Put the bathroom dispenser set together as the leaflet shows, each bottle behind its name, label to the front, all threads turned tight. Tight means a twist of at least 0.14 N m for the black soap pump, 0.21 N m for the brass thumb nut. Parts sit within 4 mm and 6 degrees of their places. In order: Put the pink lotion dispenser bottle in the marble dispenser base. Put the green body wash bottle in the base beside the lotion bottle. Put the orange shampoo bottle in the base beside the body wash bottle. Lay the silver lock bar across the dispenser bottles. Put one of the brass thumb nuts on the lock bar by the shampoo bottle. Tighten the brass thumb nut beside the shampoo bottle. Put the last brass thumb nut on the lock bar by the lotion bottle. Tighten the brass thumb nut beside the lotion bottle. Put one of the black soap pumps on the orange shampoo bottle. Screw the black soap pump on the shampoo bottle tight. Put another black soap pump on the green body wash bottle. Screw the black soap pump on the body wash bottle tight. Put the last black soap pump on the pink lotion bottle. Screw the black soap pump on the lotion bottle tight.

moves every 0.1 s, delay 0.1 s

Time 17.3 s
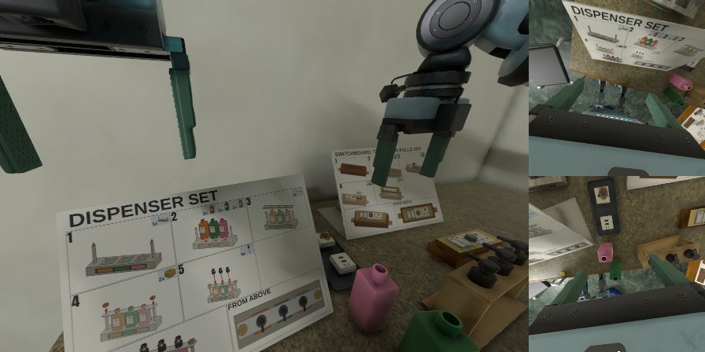C521 R561530322501600500595499532110e613495268 L466510287500600501595500532110e415493243 E481521

hold
R500498500 L500498500
R500494500e499493498 L500494499e501494498
R500488499e499486496 L500488499e501487497
R500483499e499481496 L500483499e502482496
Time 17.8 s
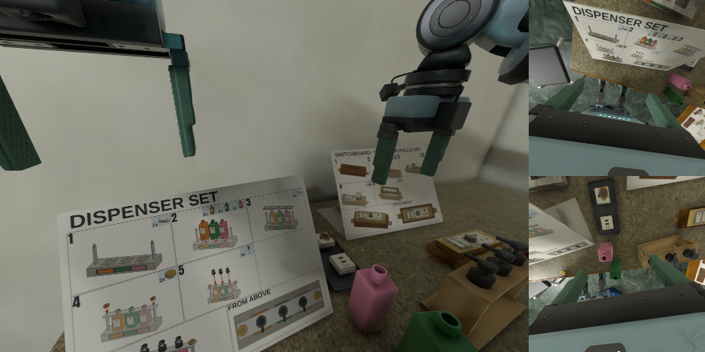C521 R561529322501600500595499532110e613494268 L466509288500600501595500532110e416492243 E481521

R500479499e498478496 L500479499e503480497
R500474500e497476496 L501475500e505478496
R500473500501500500500e497476496 L500473500501500500500e506477496
R500477500e498478496 L500477500e504479496
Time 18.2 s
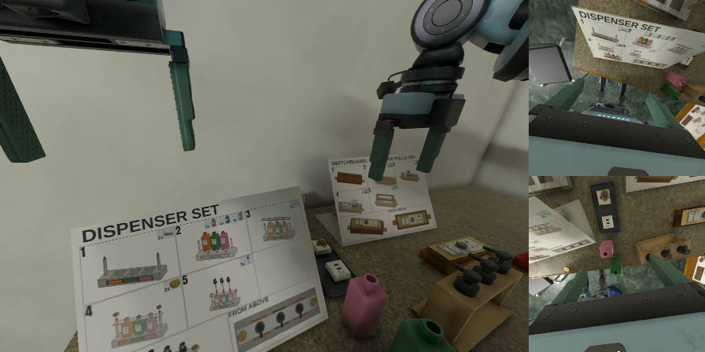C521 R560528324501600501595499532110e611493269 L466508289500600501595500532110e417492243 E481521

R500479500e498479497 L500479500e504480497
R500481500e498480498 L500481500e503480497
R500482500e499480498 L500481500e502480497
R500480500e499479498 L501480500e503480497
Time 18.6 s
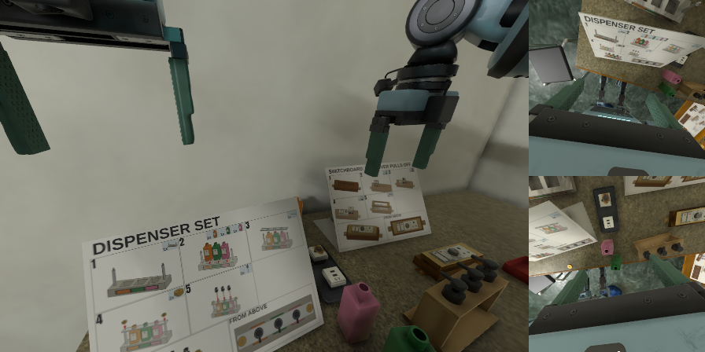C521 R560528326501600501595499531110e609492270 L465507292500600501595500532110e417492244 E481521

R500478500e498478497 L501478500e504479497
R500479500e499478497 L500479500e503479497
R500479500e499478497 L500479499e502479497
R500479500e499478497 L500479499e502479497
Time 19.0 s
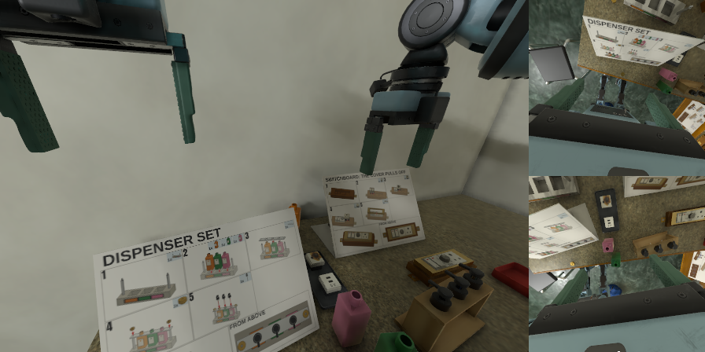C521 R559528329501600501595499531110e607492272 L464508294500600502595500532110e418492246 E481521

R500478499e499477496 L500479500e503479497
R500479499e499477496 L500479500e503479497
R500479500e499477496 L500479500e503479497
R500480500e499477497 L500480500e502479496
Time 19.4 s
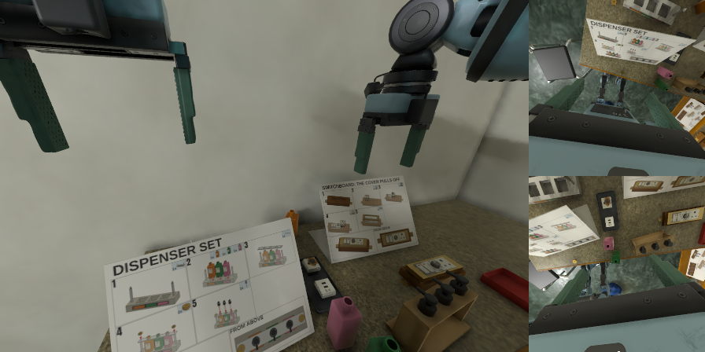C521 R558529332501600501595499531110e605492274 L463508298500600502595500532110e418493248 E481521

R500479500e499476496 L500479500e503478496
R500479500e498476496 L500480500e503479497
R500483501e498476497 L500484501e503481497
R499490502e499479498 L499490502e501483497
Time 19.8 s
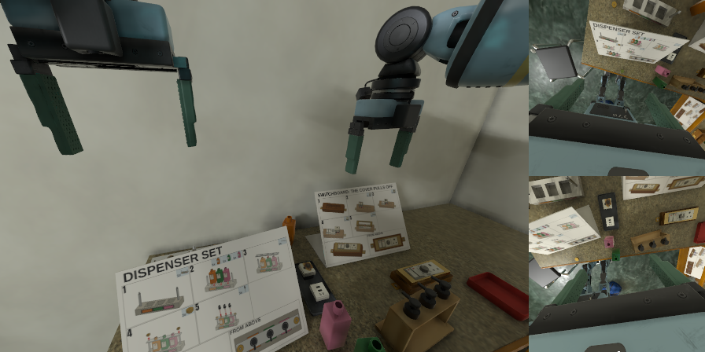C521 R556530337501600501595499531110e603494278 L461511302500600501595500532110e418496252 E481521

R499496503499500500500e499488501 L499496503e501490498
R500501502 L499501503499500500500
R500503501
hold
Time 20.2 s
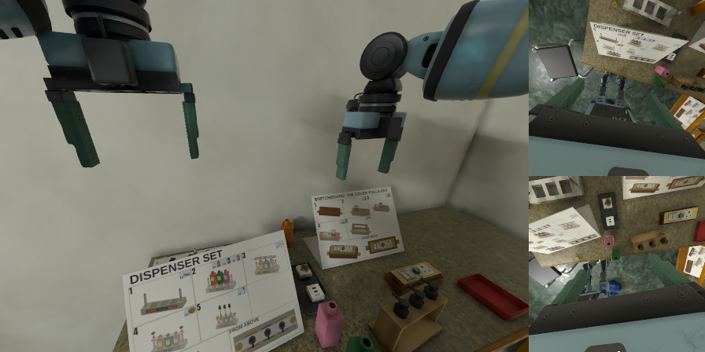C521 R555535341501600499595499531110e601494282 L460515307500600500595500532110e417497255 E481521

hold
hold
E501506
E504527
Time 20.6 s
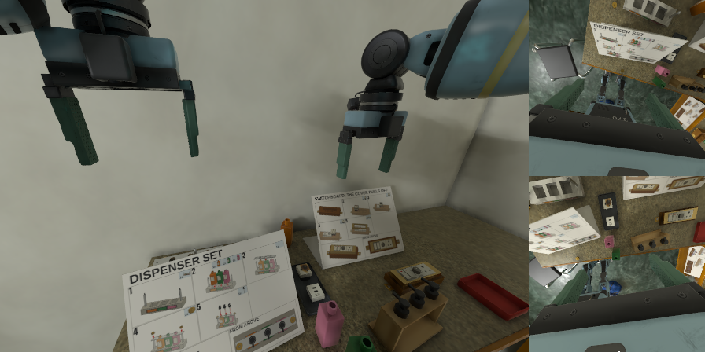C521 R555535341501600500595499531110e601494282 L460515307500600501595500532110e417497255 E481522

E508558
E512586
E514597
R500499500 E512586
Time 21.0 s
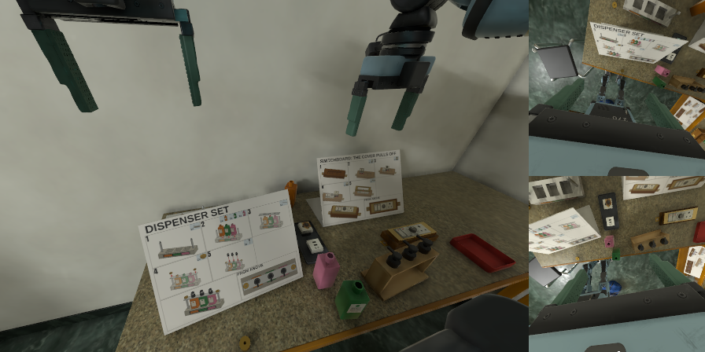C538 R559528341501600500596499528110e603487280 L463508310500600501596500528110e418490260 E483539

E508557
hold
hold
hold
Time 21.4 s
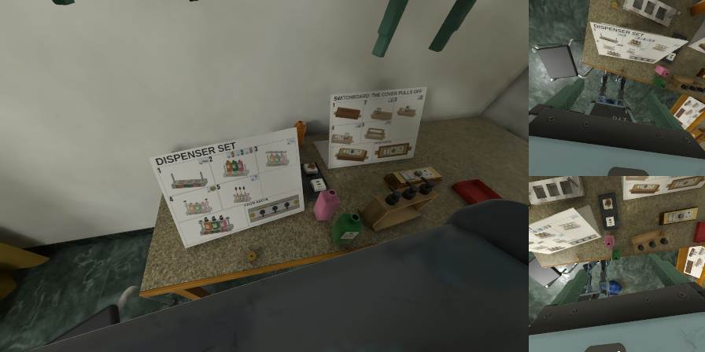C549 R562524342501600500597499525110e605483279 L465503314500600501597500526110e419486264 E485550

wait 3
B500500499
B501497492
B503491479
B506485464
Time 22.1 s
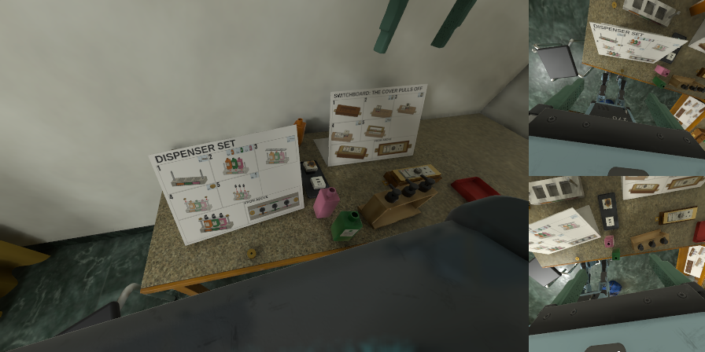C549 R562523342501600500597499525110e607483279 L465503314500600501597500526110e421486266 E485550

B508479451
B509474440
B510471432
B510470428
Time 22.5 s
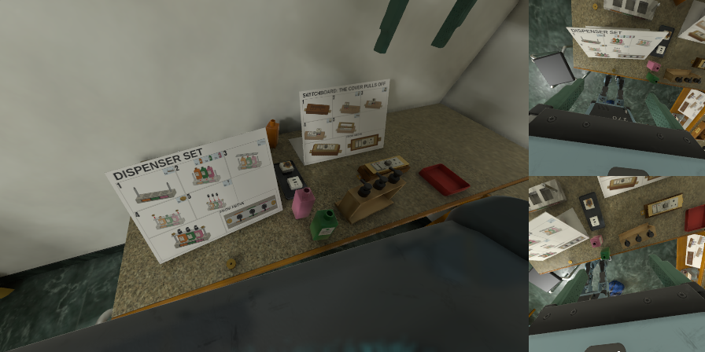C549 R562524342501600500597499525110e608483277 L465503314500600500597500526110e422486267 E485550

B510470428
B510471431
B509474437
B508478446
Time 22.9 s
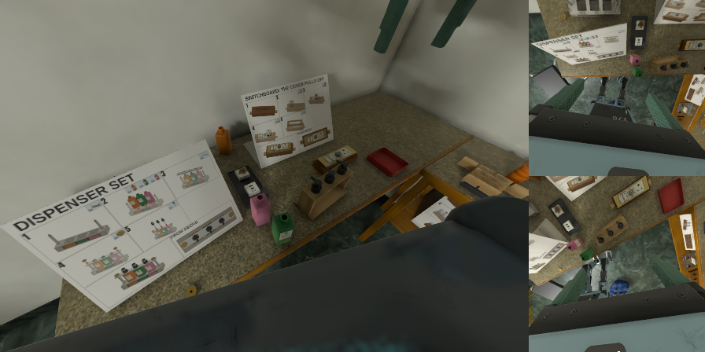C549 R562524342500600500597500525110e607483278 L465503314500600500597500526110e421486267 E485550

B506483458
B504488472
B502494487
hold
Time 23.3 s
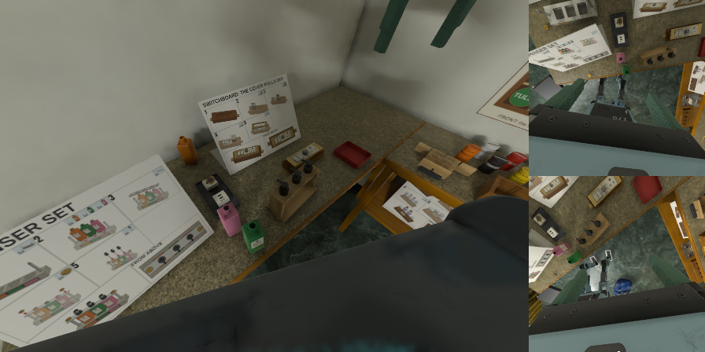C549 R562524342500600500597500525110e604483279 L465503314500600500597500526110e419486264 E485550

hold
hold
hold
hold
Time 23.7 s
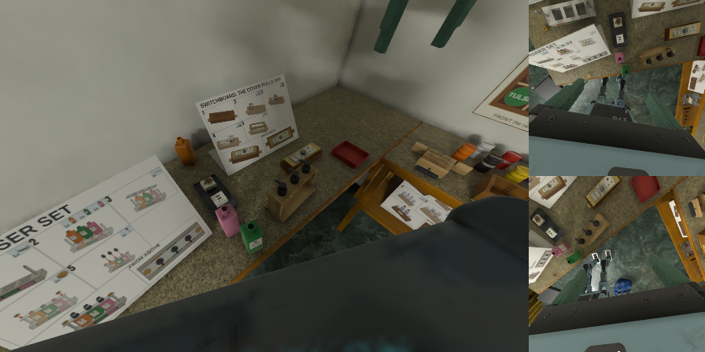C549 R562523342501600500597499525110e605483279 L465503314500600501597500526110e419486264 E485550

L501508500500495500460
L500519500500489500460
L500535500500481500460
L502549499500473500460
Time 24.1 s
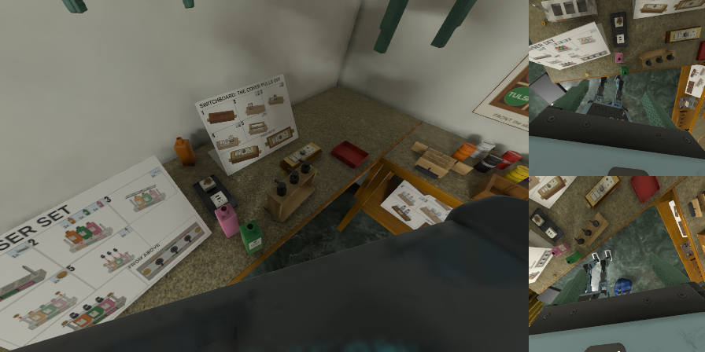C549 R562523342501600500597499525110e605483279 L465509314500600501593500537080e415488265 E485550

L503558499500467500473e480511501
L503561499500465500500e484510501
L503563498500464500500e488511503
L503564499500463500500e491512505
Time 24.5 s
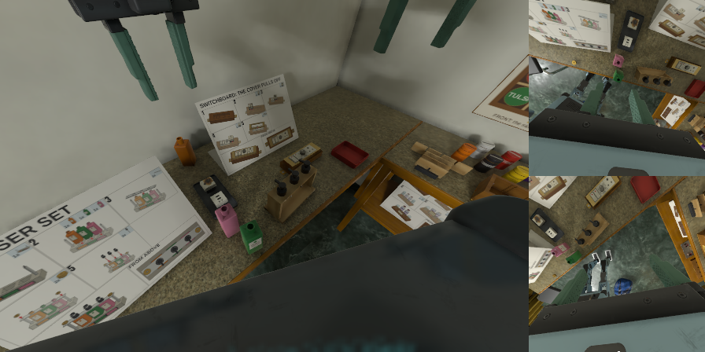C549 R562524342501600500597499525110e605483280 L467534314499600500565500576046e408493266 E485550

L503562499500464499500e496511507
L504562499500464499500e497511507
L503563498500464500500e502512510
L503563499500464500500
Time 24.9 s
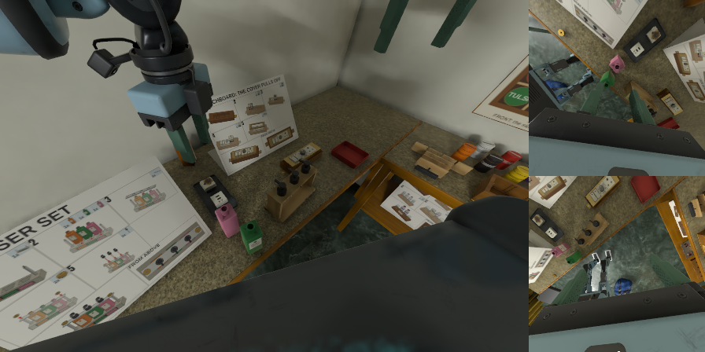C549 R562523342501600500597499525110e605483279 L468562313500600500516500599046e407498269 E485550

L503563499500463500500
L503562499501464500500
L503558499501468500500e513514514
L503552499500473500500
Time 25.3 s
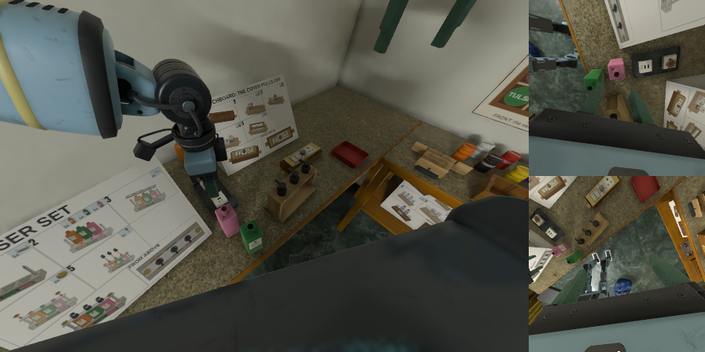C549 R562523342501600500597499525110e605483279 L469589313500600500464500593046e411505275 E485550

L502537500500481500500
L501522500501490500500
L500509500501496500500
L500503499
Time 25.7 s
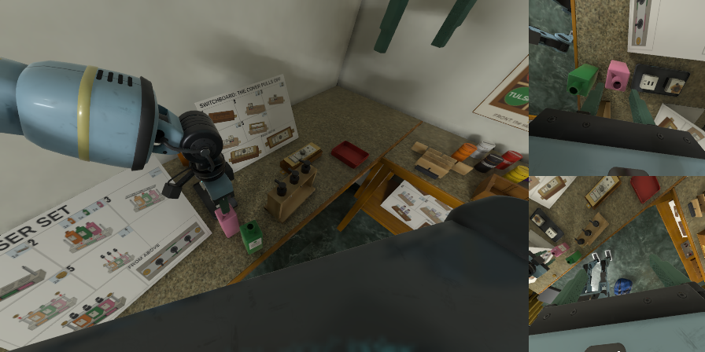C549 R562523342501600500597499525110e605483279 L470603313500600500443500582046e414509278 E485550

hold
hold
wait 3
L500503501
L501508502
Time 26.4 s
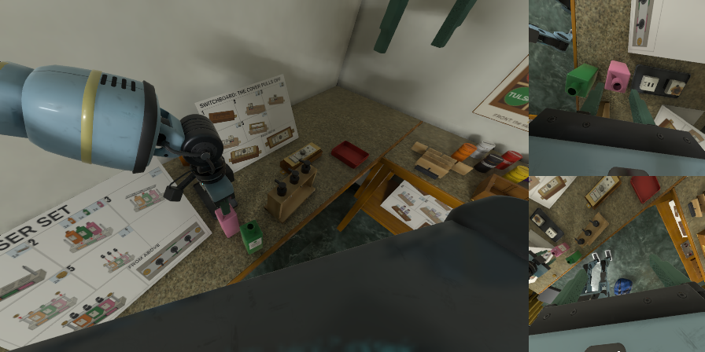C549 R562523342501600500597499525110e605483279 L470604313500600500442500582046e414509279 E485550

L501514502
L500518501
L500519500
L501516501
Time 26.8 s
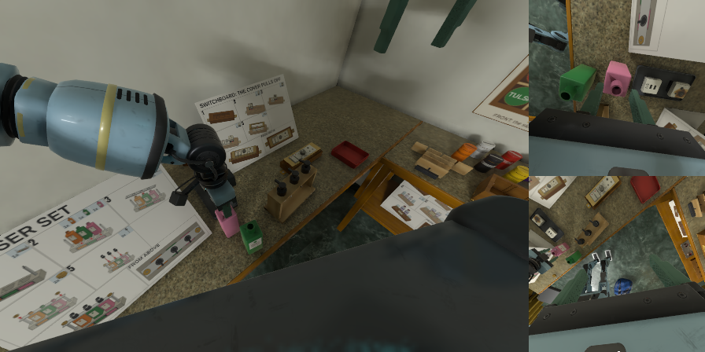C549 R562523342501600500597499525110e605483279 L470611313500600500442500582046e415513281 E485550

L500511501
L500506500
L500502500
hold
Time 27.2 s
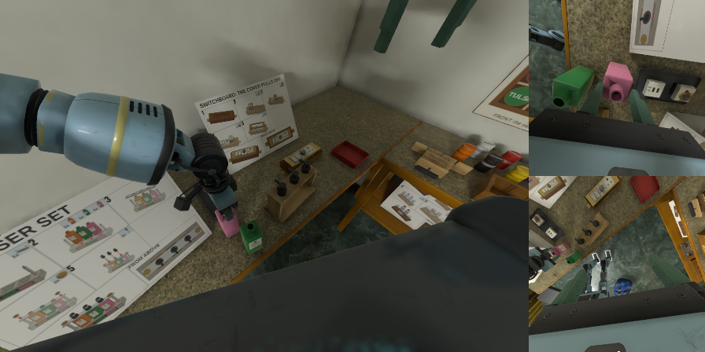C549 R562523342501600500597499525110e605483279 L471614314500600500442500582046e416515282 E485550

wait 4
L499500500
hold
hold
hold
L500499500500501500460
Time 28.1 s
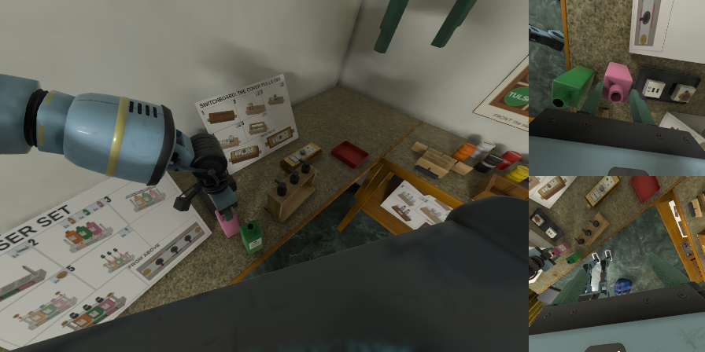C549 R562523342501600500597499525110e605483279 L470614313500600500442500582046e416515282 E485550

L500499500500501500460
L500500500500500500460
L500501500500499500472
hold
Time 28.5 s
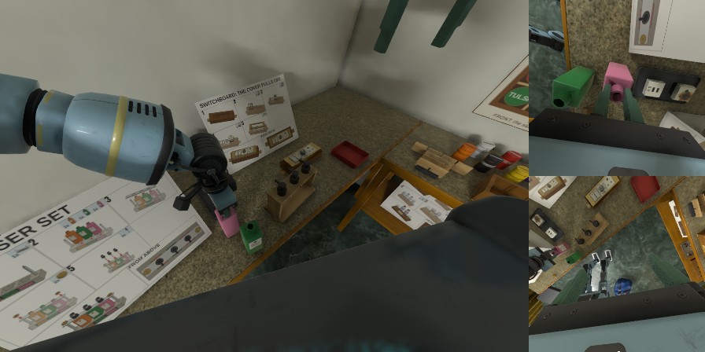C549 R562523342501600500597499525110e605483279 L470614314500600500443500582022e416515282 E485550

hold
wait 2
L500492500
L499482502500502500500e497487494
L495469512500505500500
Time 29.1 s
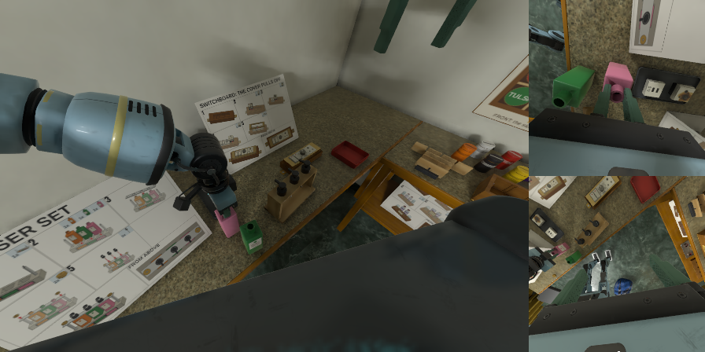C549 R562523342501600500597499525110e605483279 L470613313500600500443500582022e416515281 E485550

L491463522500509500500
L483465536500514500500
L476470547500520500500
L469475551500524500500
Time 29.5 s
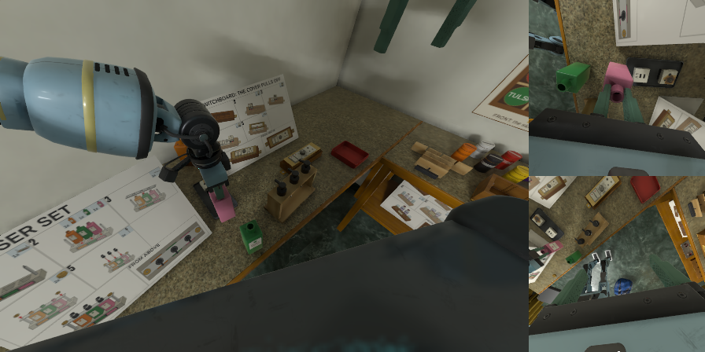C549 R562523342501600500597499525110e604483280 L465597326500600500458500591022e411512279 E485550

L464477550500526500500
L458478544500528500500
L453478538500530500500e498509502
L448478530501531500500
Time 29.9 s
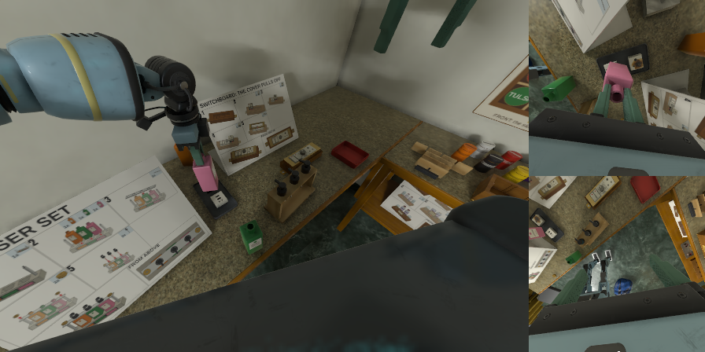C549 R562523342501600500597499525110e605483279 L448587345500600499496501600022e410518280 E485550

L444478522501531500500
L440478512501531500500
L439480503500531501500
L439484493500529501500
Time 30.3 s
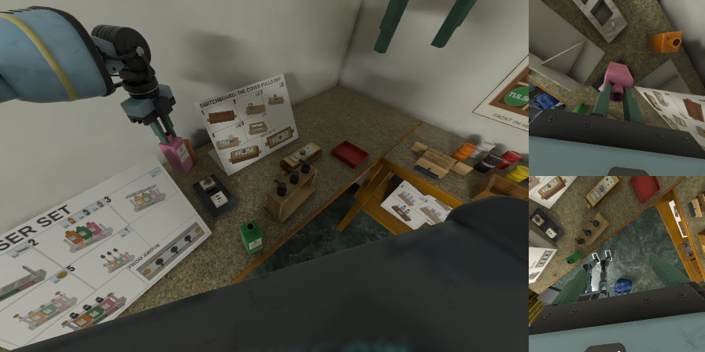C549 R562523342501600500597499525110e605483279 L423577353500600500540500592022e403520278 E485550

L440490486500527500500
L444502482500524500500e467500477
L451515481500521500500
L464526484500515500500
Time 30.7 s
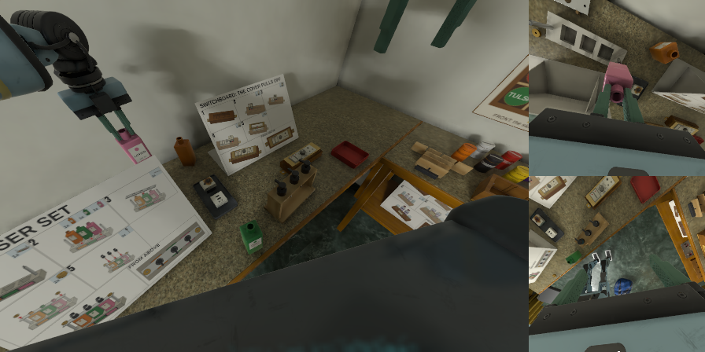C549 R562523342501600500597499525110e605483279 L399576347500600501572500570022e389521269 E485550

L478533490500509500500
L490535495
L498534498500501500500
L500531499
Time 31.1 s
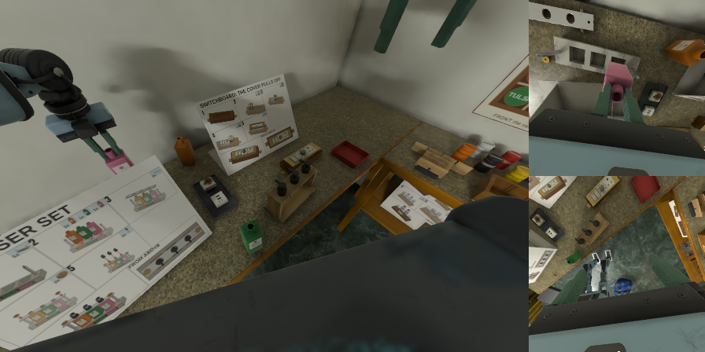C549 R562523342501600500597499525110e605483279 L390589343500600501579500561022e384527267 E485550

L500529500
L500521500
L501514500
L501506500
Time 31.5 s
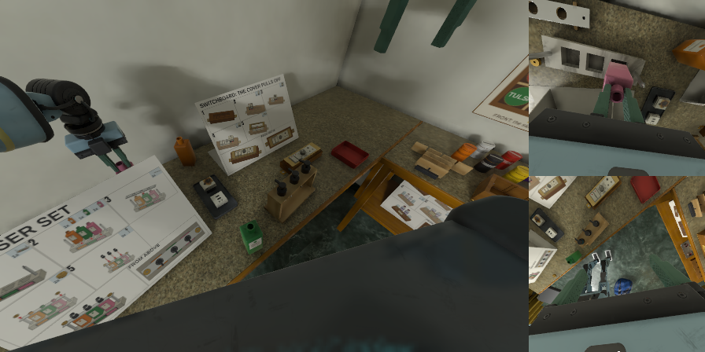C549 R562523342501600500597499525110e605483279 L390600343500600501579500561022e384532267 E485550

hold
hold
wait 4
L500501501
L500502502500501500500
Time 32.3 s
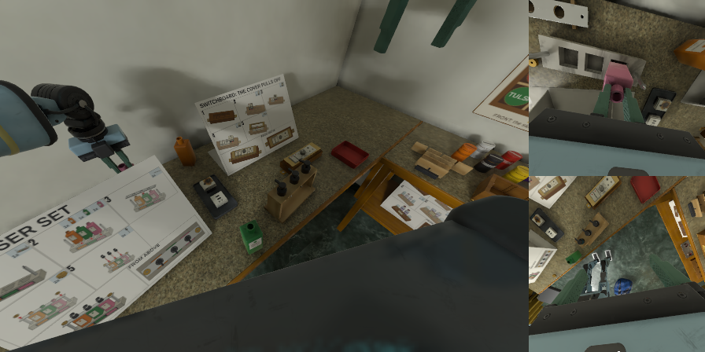C549 R562523342501600500597499525110e605483279 L390601343500600501579500561022e384533268 E485550

L500505502
L499508502501500500500
L499512501
L500514500
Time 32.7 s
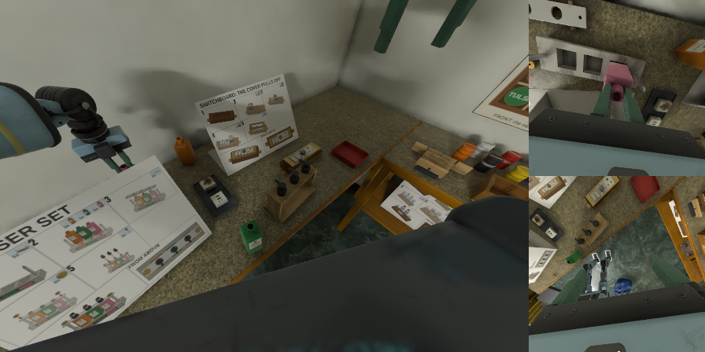C549 R562523342501600500597499525110e605483279 L390604344500600501580499560022e384534268 E485550

L500515500
L500513500
L500509500e502501502
L500505500
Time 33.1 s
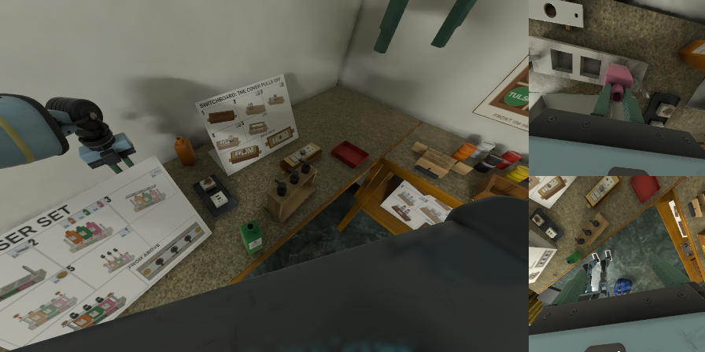C549 R562523342501600500597499525110e605483279 L390610344500600501580499561022e385537269 E485550

hold
L501501500
hold
hold
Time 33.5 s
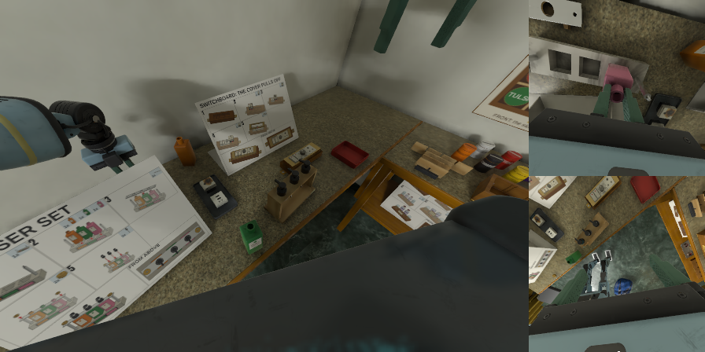C549 R562523342501600500597499525110e605483279 L390611344500600501580499560022e385537269 E485550

L500500500500500500518
hold
hold
hold
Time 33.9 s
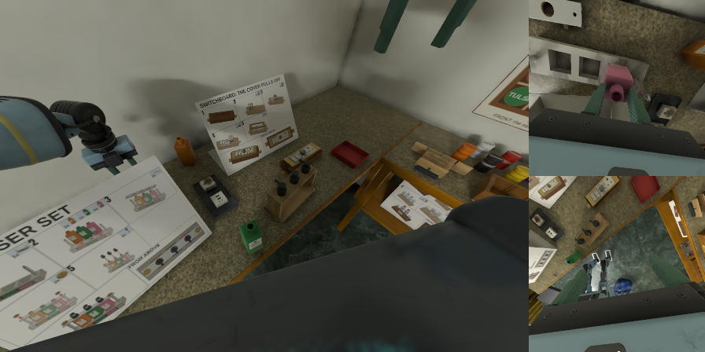C549 R562523342501600500597499525110e605483279 L390611344500600501580499560040e385537269 E485550

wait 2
L500494500
L501486501500500500506
L509477503500501500500
L521474505
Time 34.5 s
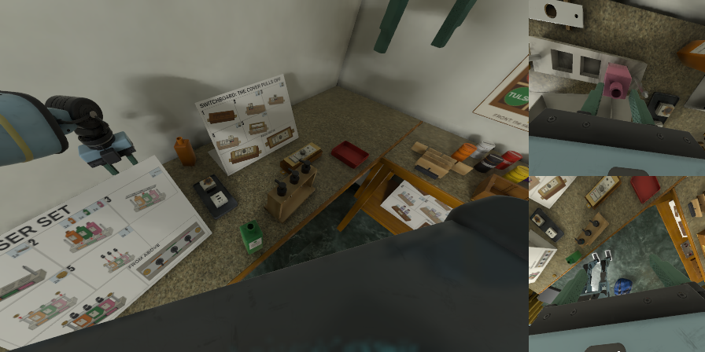C549 R562523342501600500597499525110e605483279 L392605345500600501580499560046e385534269 E485550

L539477510500502500500
L554483513
L564488511499502500500
L567490507499503500500e530490518
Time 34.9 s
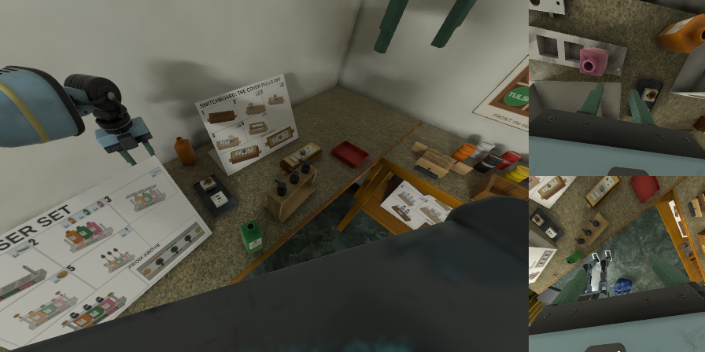C549 R562523342501600500597499525110e605483279 L413597349500600501581500558046e394530275 E485550

L568492501500503500500e528489515
L568494495500503500500e527489512
L567498487500503500500e523493510
L565502480500503500500e520494508
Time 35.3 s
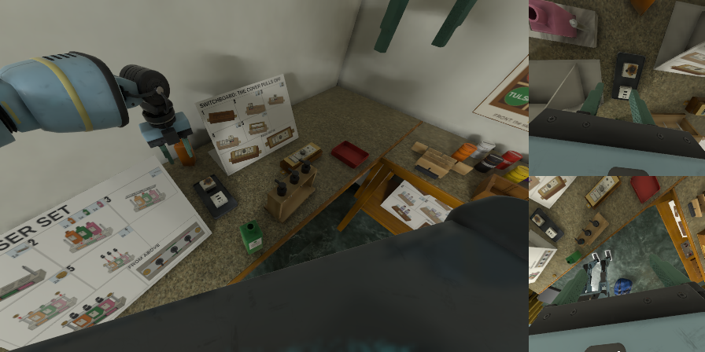C549 R562523342501600500597499525110e604483279 L442595347499600501584500554046e406526281 E485550

L562505472500503499500e517493506
L558505466500503499500e515491504
L553506459499503500500e513491502
L549507453499503500500e513491502
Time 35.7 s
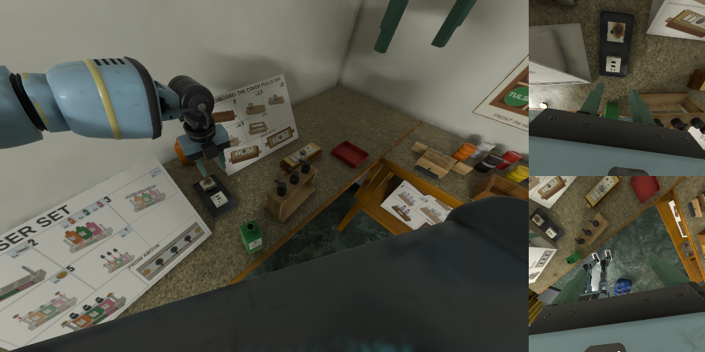C549 R562523342501600500597499525110e605483279 L467597333499600500586500550046e413522283 E485550

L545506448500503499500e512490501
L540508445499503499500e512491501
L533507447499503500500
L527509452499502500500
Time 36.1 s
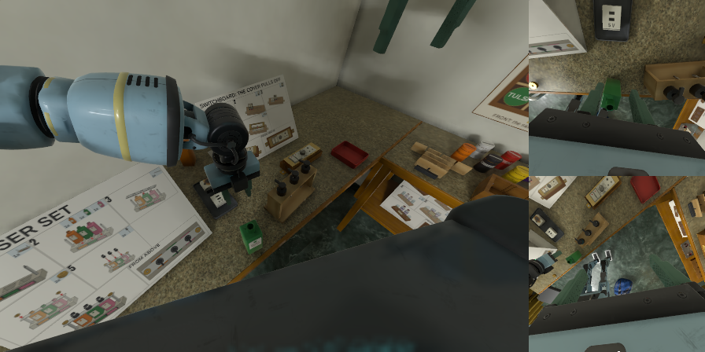C549 R562524342501600500597499525110e604483280 L485601310499600500589501547046e419518284 E485550

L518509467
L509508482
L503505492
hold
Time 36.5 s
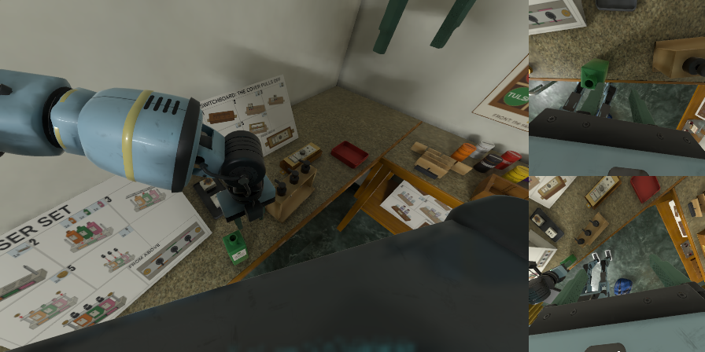C549 R562524342501600500597499525110e604483280 L490604300500600500589500546046e422518284 E485550

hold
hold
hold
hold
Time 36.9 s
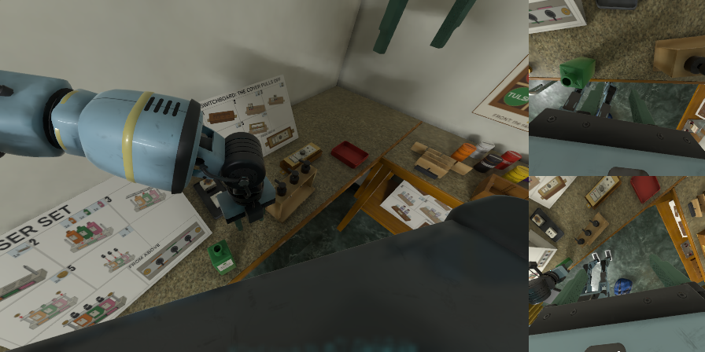C549 R562524342501600500597499525110e605483280 L490604300500600500589500546046e421518284 E485550

hold
L496499496
L489497492
L479496485e481489491
L471495480
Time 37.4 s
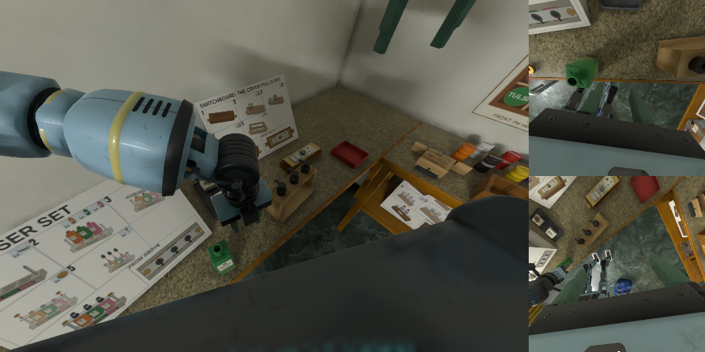C549 R562524342501600500597499525110e604483279 L485603297500600500589500546046e417516282 E485550

L470497478
L473499480
L482502487
L491503493
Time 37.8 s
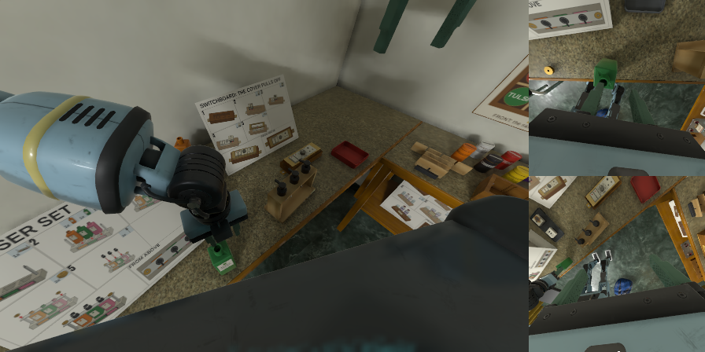C549 R562523342501600500597499525110e605483280 L474602289500600500589500546046e406513277 E485550

hold
hold
L500500500
hold
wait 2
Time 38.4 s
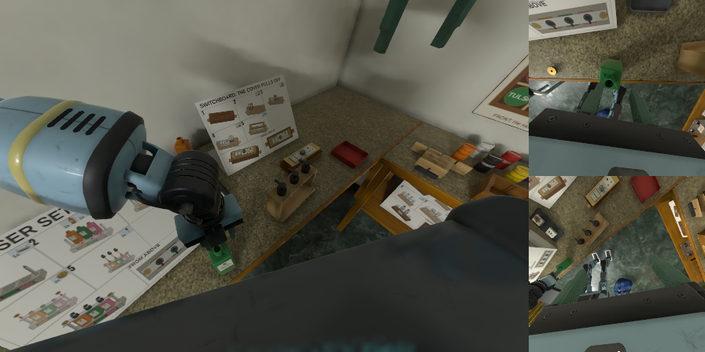C549 R562524342501600500597499525110e605483279 L473603288500600500589500546046e406514277 E485550

hold
L497501498500501500500
L494504496
L492511495
L492518495
L495522497e500510504
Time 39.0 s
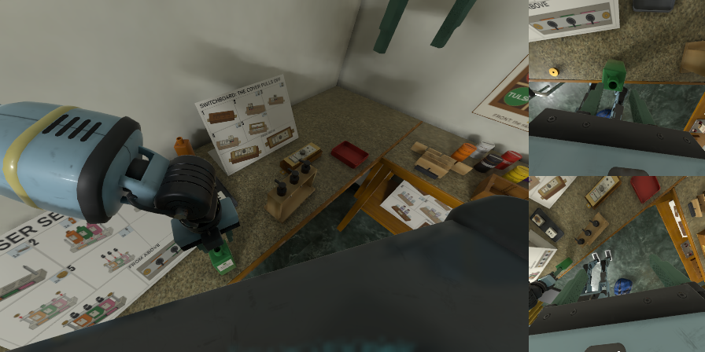C549 R562524342501600500597499525110e605483280 L471606287500600500589500545046e404516277 E485550

L499522499e504510506
L500516500
L500509500
hold
